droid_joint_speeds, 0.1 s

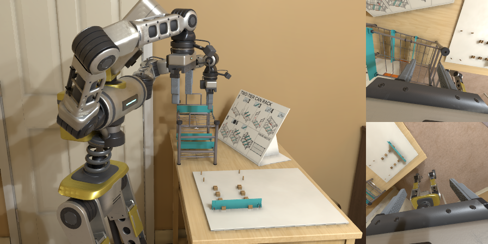R joints 147 30 -105 99 -40 98 -114, 326 -102 476, 0 0 -100, 0 -100 0, 110. L joints 82 109 -69 108 -84 101 21, 254 530 276, 0 1 -100, 36 -93 -1, 55. Torso joints 454. Base. Camera 656 -1127 742, -29 91 -31, 95 31 1

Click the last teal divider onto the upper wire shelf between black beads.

[0.00, 0.00, 0.00, -0.01, 0.00, 0.00, 0.00, 0.00, -0.14, -0.67, 0.16, 0.30, -0.01, -0.01, 0.96, 0.50, 0.000, 0.000, 0.000, 0.00]
